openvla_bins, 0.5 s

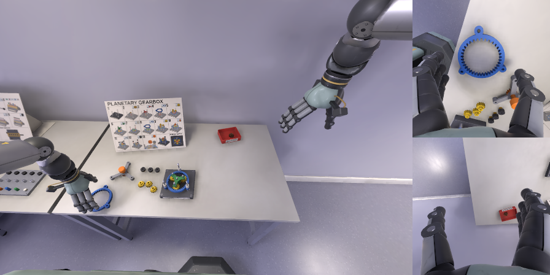R 337 -43 518, 0 69 73, -100 -2 2, 126, tips 0 -75 145, 23 74 147, 0 74 147, -23 74 147. L -510 251 689, 0 69 72, -33 -68 65, 122, tips 0 71 145, 23 -69 147, 0 -69 146, -23 -69 147. Base. Camera 745, 0 -68 -73

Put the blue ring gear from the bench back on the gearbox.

128 128 128 128 128 128 255 128 128 128 128 128 128 128 128 128 128 128 128 129 143 144 128 128 128 248 128 128 128 128 128 128 128 128 128 128 128 128 128 128 128
